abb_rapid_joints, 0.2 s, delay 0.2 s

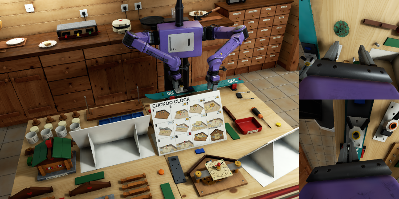R joints 115 32 54 120 87 70 -59, 369 -84 93, -8 5 -100, 90 42 -5, 8. L joints 109 32 63 91 -47 -88 -2, 526 138 141, 0 0 -100, 98 17 0, 61. Torso joints 740. Base. Camera 1932 -328 1078, -82 2 -57, 7 100 -6
T_ROB_R: MoveAbsJ [115.4,31.9,54.2,119.5,87.1,70.2,-59.3], vmax, fine, tool0;
T_ROB_R: g_MoveTo 7.6;
T_ROB_L: MoveAbsJ [109.1,31.9,62.6,90.6,-47.0,-88.1,-1.9], vmax, fine, tool0;
T_ROB_L: g_MoveTo 61.4;
Set_torso [739.6];
Set_base [0.0,0.0,0.0];

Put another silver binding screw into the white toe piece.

T_ROB_R: MoveAbsJ [115.1,32.4,53.7,119.5,86.6,69.7,-59.7], vmax, fine, tool0;
T_ROB_R: g_MoveTo 0.0;
T_ROB_L: MoveAbsJ [109.0,31.7,62.7,90.3,-46.9,-88.1,-2.0], vmax, fine, tool0;
